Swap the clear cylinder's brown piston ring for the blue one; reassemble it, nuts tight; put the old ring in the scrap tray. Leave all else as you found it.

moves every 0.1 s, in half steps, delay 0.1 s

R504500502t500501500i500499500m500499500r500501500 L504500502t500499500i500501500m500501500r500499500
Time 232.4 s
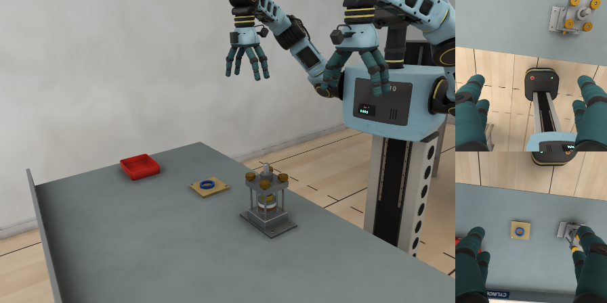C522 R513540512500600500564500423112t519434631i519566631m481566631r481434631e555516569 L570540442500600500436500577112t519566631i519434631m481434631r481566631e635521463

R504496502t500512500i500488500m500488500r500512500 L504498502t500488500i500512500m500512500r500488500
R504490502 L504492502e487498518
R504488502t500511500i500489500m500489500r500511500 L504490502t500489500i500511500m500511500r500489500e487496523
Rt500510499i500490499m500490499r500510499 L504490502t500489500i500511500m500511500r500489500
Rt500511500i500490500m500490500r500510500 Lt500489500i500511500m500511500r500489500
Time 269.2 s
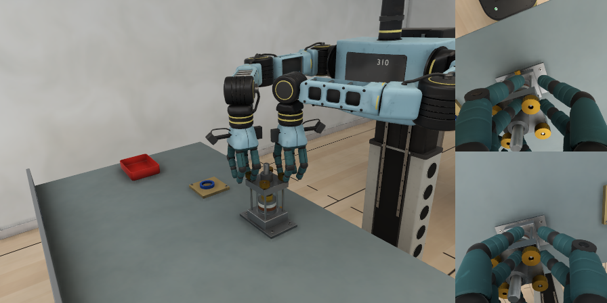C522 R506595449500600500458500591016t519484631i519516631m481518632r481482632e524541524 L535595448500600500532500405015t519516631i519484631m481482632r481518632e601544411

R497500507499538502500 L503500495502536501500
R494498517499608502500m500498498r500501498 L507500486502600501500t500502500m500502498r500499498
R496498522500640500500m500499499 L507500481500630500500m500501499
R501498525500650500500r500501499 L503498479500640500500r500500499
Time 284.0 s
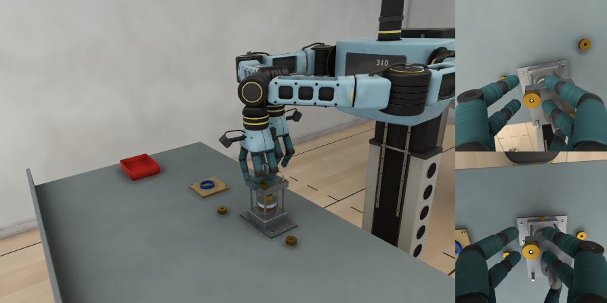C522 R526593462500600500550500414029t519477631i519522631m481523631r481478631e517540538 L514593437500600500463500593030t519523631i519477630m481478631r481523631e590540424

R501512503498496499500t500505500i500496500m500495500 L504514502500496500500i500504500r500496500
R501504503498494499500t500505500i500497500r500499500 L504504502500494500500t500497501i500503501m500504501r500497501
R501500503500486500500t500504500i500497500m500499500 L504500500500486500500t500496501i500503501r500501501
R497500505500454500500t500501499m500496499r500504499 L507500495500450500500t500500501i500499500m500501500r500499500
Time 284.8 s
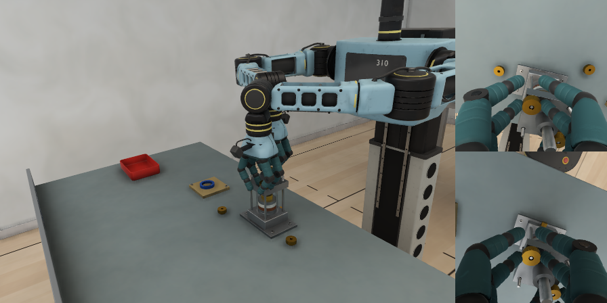C522 R525596463500600500585499447009t519486629i519511628m481518631r481482630e517542540 L515596435500600499421500562013t519515630i519486629m481483631r481519631e591542422

R481498507499368502500t500502499i500496499m500488496 L525498494500358500500i500505498
R481498502499366502500i500498500 L524498500500356500500
R481498498499366502500r500512496 L525498503500356500500
R483498494499366502500 L523498509500356500500i500499500
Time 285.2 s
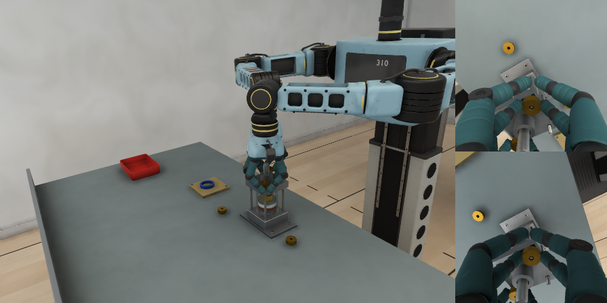C522 R522596464500600499598500519000t519489628i519506627m481518631r481482630e516542541 L519596434500600499401500486002t519512629i519493627m481483631r481519631e594542419

R486498493499382502500 L520498510500372500500r500489496
R496498498500454500500t500498501i500504501m500491497r500508497 L509498504500450500500t500502500i500496501m500508497r500492497
R506498505502538501500t500493502i500510503m500498499r500502499 L497498496500540500500t500506501i500491503m500502499r500498499
R515498510500600500500t500490503i500514504m500503500r500497500 L486498493500608500500t500509502i500488504m500497500r500502500
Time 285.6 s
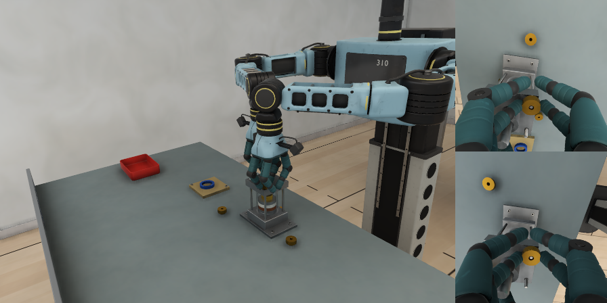C522 R520596463501600500577500564003t519489628i519507627m481518631r481482630e517542540 L521596435500600499423499437005t519512629i519491627m481482631r481518630e596542416

R520500510500630500500i500512503 L481498493500638500500i500489503m500497500r500503500
R524500505500640500500m500503501r500497501 L479498499500650500500i500493502m500497500r500502501
R526500501500642500500i500504501 L479498503500652500500t500502501r500502501
R524498496500642500500m500501500r500499500 L480498508500654500500r500500501
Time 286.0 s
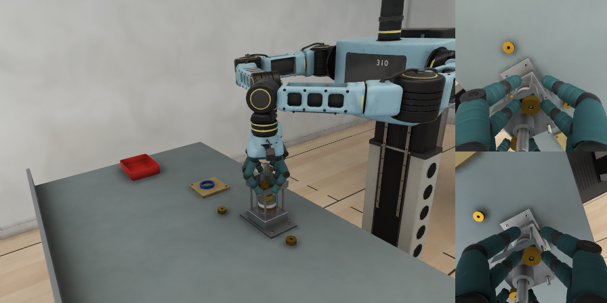C522 R522596464500600499600500499024t519480631i519520631m481521631r481479631e517542541 L518596434500600500400500507024t519520630i519480631m481479631r481521631e593542419

R524498492501644498500m500499500e504498487 L483498512500654500500m500501500
R519498487501644498500r500501500e505496485 L485498517500654500500m500501500r500499500
R516498485500628500500t500505500i500495500m500495500r500505500 L490498517499638502500t500495500i500504500m500504500r500494499
R509500495500552500500m500495500 L497500507499556502500m500504500
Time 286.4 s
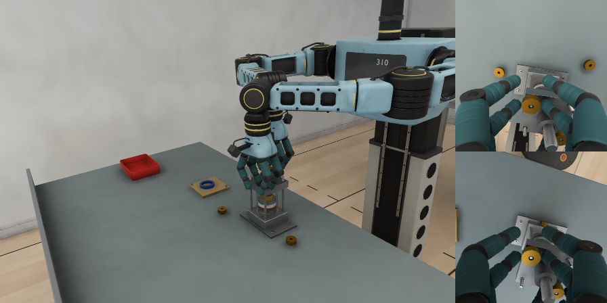C522 R526596463500600500568500427025t519479631i519521631m481521631r481479631e517542539 L514596436500600500441500581026t519521631i519479631m481479631r481521632e590541423

R499498506500466500500m500495500r500505500 L506498496499464502500i500504500m500504500r500495500
R491498514500402500500t500501500i500497499m500496499r500504499 L515498487500394500500t500499499i500502499m500502499r500496499
R487498514500372500500t500503498i500493497m500491497r500508497 L519498484500362500500t500497498i500506497m500507497r500491497
R483500512500360500500t500500501i500499500m500496499r500503500 L522500486500350500500t500494497i500510496m500512496r500487495
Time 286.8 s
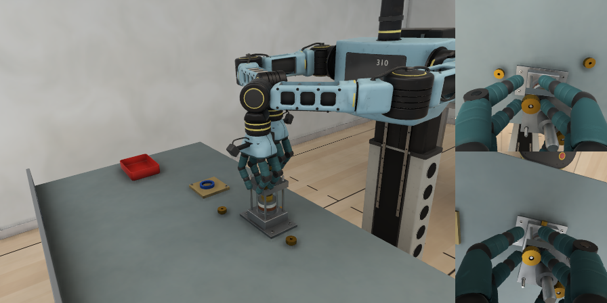C522 R525596463500600500579500438016t519484631i519516631m481519632r481481631e517542539 L515596436500600500429500570017t519517631i519483630m481481631r481519632e590541423

R480500508500358500500t500500501i500501501r500504500 L524498492499348502500m500512496r500486495
R479498503500356500500t500499501 L529498496499346502500r500487495
R479500497499356502500m500495499r500505499 L528498502500346500500
R481500493499356502500 L526498506502346501500
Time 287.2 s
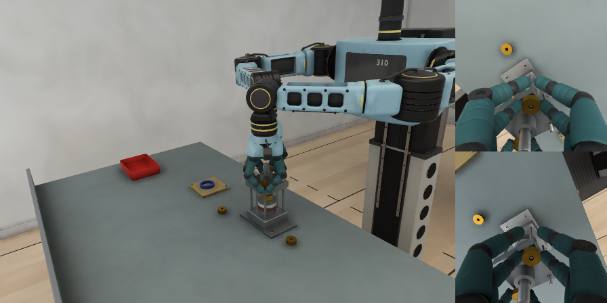C522 R522596464501600500599499514015t519484631i519515631m481519632r481482632e517542541 L518596434499600499400499492002t519511628i519492627m481482630r481518631e593542419

R485500490499372502500t500494500i500506500m500499499r500500499 L523498509502362501500
R495500497500448500500m500500499r500499499 L512498503500442500500t500502501i500497501m500508498r500491497
R506500505500534500500r500499499 L499498497501536498500t500507502i500491503m500502499r500498499
R518498509500598500500i500502500m500500499r500499499 L488498492501606498500t500510503i500487504m500498501r500503500
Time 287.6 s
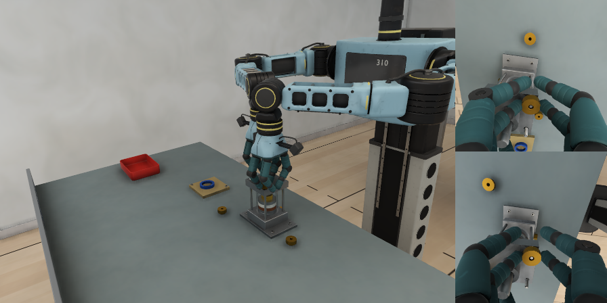C522 R519596463501600500577500564024t519480631i519520631m481520631r481481631e517542540 L521596435499600499422499437003t519512628i519492627m481482631r481518631e596542416

R523498509500628500500m500500499r500499499 L483498494500640500500m500497500r500504500
R524498505500640500500r500499500 L479498499500650500500i500493502
R524498500500642500500m500500499r500499500 L479500503498652499500i500496501m500498500r500502500
R524498496500644500500 L479500508498654499500m500499500
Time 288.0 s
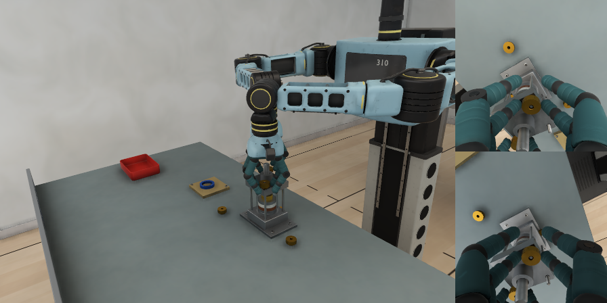C522 R522596464500600499600500499026t519479631i519521631m481520631r481479631e517542541 L518596434500600500400500507024t519521631i519480631m481479631r481521631e594542419

R523500493501644498500m500501501e504496482 L481498511500654500500r500499500
R521500488501644498500m500501501 L485498517500654500500r500499500
R515498487500628500500t500506500i500495500m500497501r500504500 L490498517500638500500t500495500i500505500m500505500r500495500
R507498495500552500500m500496500 L498498508499558502500r500495500
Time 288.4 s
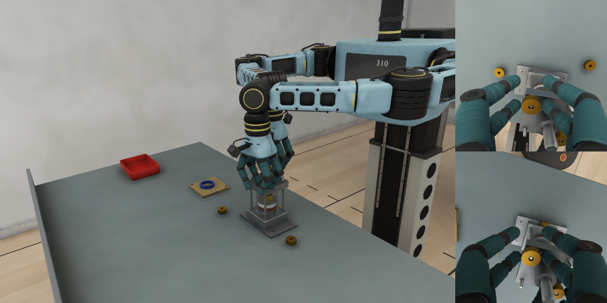C522 R526596463500600500568500427026t519479631i519521631m481521631r481479631e517542539 L514596436501600500441501581025t519521631i519479631m481479631r481521631e590542423

R497498505500466500500m500495500r500504500 L506498496499464502500r500495500
R491498514500402500500t500501499i500497499m500497499 L515498487499394502500t500499499i500503499m500502499r500497499
R487498514500372500500t500503498i500494497m500492497r500507497 L519500484501362503500t500497498i500506497m500507497r500492497
R483500512500360500500t500500499i500499500m500496500r500504500 L524500487501350503500t500500501i500501500m500503500r500496499
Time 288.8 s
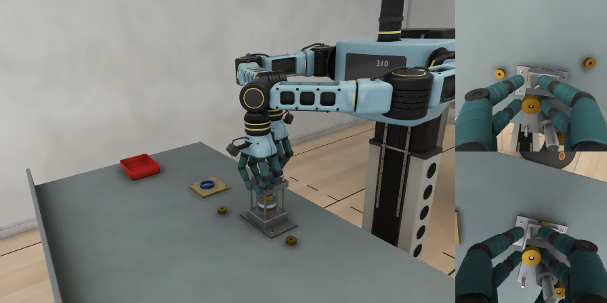C522 R525596463500600500579500438016t519484631i519516631m481519631r481481631e517542539 L515596435500600499429501570015t519516631i519484631m481481631r481519632e590541423

R480500508500358500500t500500501m500496500 L526498492502346501500t500500501i500499501m500504501
R479498503499356502500r500504500 L526498497500346500500m500504500r500495499
R481500498499356502500t500499501m500495499r500505500 L526500501500346500500
R481500493499356502500m500494498r500505499 L525500508500346500500m500505499r500494499
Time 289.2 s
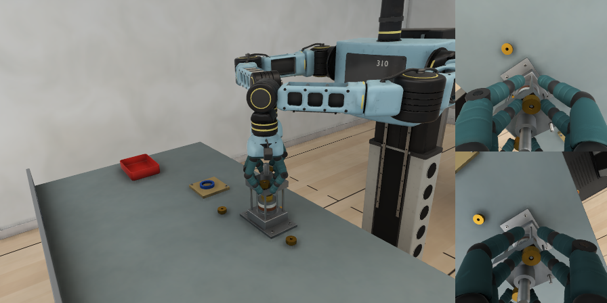C522 R522596464500600500599500514015t519484631i519515631m481519632r481481632e517542541 L518596434499600499400499491015t519516631i519484631m481482632r481519632e594542419

R484500492500370500500t500495500i500506500m500499499r500500499 L522500510500362500500t500505500i500495500m500500499r500499499
R495500497500444500500m500500498 L511500505500440500500m500499499
R505500504500528500500i500505500 L499500497501530498500m500499499r500500499
R514500509499592502500m500500499r500500499 L488500492501598498500t500502500m500499499
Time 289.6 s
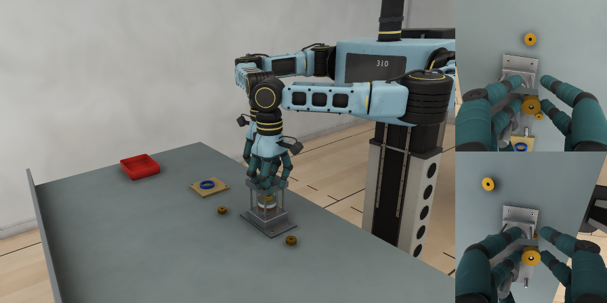C522 R519596463501600500576500565023t519480631i519520631m481519631r481480631e517542540 L521596435500600499423499436023t519520631i519481631m481481631r481519631e596542416

R520498510500622500500m500500499r500500499 L483498494500632500500m500499499r500500499
R524498505500632500500m500501500r500499499 L481498498500642500500
R524498500500634500500r500499500 L479498501500644500500r500501500
R524498496501636498500r500499500 L481498507500646500500
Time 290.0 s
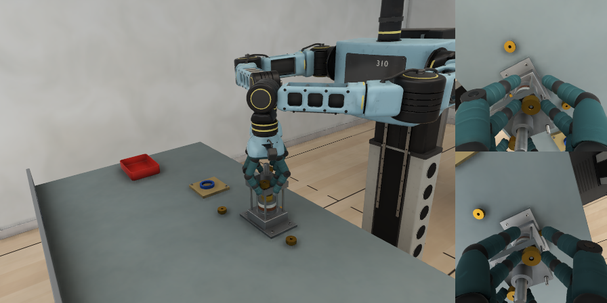C522 R522596464500600499600500504025t519479631i519521631m481521631r481480631e516542541 L518596434500600500400500502025t519521631i519479631m481479631r481520631e594542419

R523500493501636498500e503494488 L481498511500646500500m500500501
R520500490501636498500e505498485 L484498515499646502500
R519498489500628500500t500505500i500495500m500496501r500504501e505500485 L488498516499638502500t500495500i500505500m500504501r500496500
R512498493500590500500e504504487 L494498513499598502500m500505500
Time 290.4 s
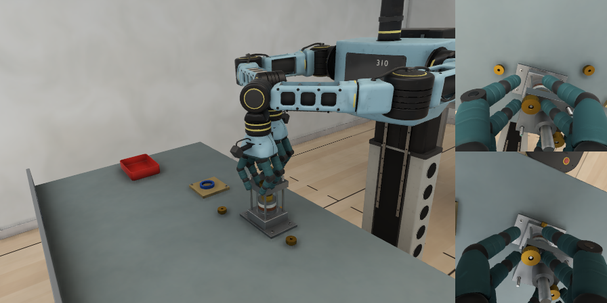C522 R525596463500600500575500434025t519479631i519521631m481521631r481479631e517542539 L514596436500600500434500575025t519521631i519479631m481479631r481521631e591541423

Rm500496500e503500490 Lt500499500i500501500m500502500r500499500
Rt500502499i500497499m500497499r500503499 Lt500498499i500505498m500506498r500495498
Ri500499500m500497499r500504499 Lt500495497i500509496m500510496r500489496
R502500501m500496499 Lt500492497i500512495m500513495r500487495
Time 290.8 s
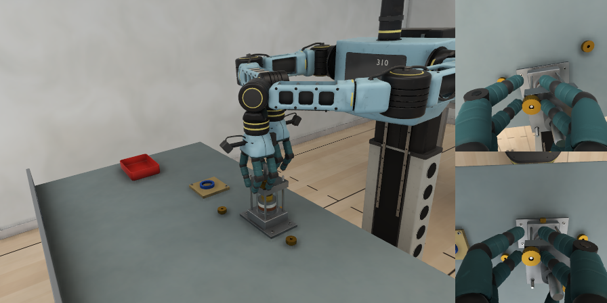C522 R527596462500600500552500415015t519485631i519516631m481519631r481481632e517542538 L514596437500600499461500592017t519517631i519484631m481482631r481519631e590541424

Rt500499500r500504499 Lt500494498
Rm500495500r500505499 Li500505498
Rm500495499 Li500501500r500488496
R500500504500476500500m500494499r500506498 L505498498500476500500
